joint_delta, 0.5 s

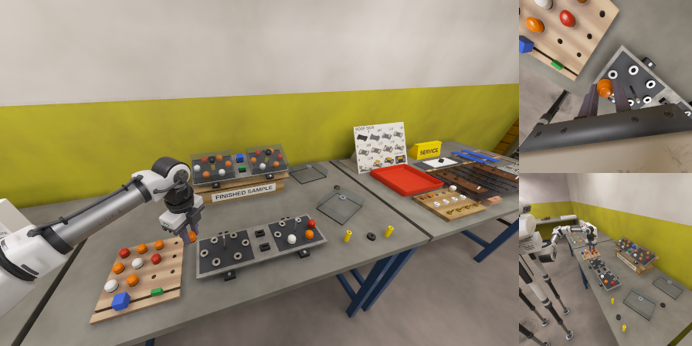R joints -71 102 78 119 -106 -94 -99, 643 73 144, 0 1 -100, 76 -65 -1, 26. Torso joints 619. Base. Camera 256 -26 582, 81 -25 -53, -29 -96 0

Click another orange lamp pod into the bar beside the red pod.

R688535518473477525341491 B500500500
